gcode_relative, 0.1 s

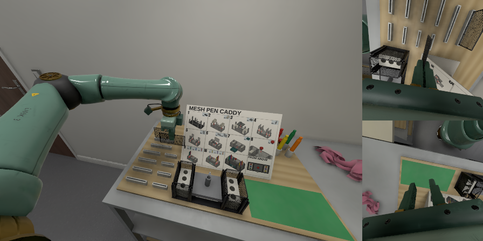R 434 -327 280, -1 0 -100, -58 81 0, 29. L 497 226 196, 1 1 -100, 98 20 2, 2. Base. Camera 150 35 547, 76 33 -56, 39 -92 0

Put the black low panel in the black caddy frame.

T2 G91 G1 X-11.6 Y-19.3 Z6.1 A0.0 B0.1 C-0.2 S0.1
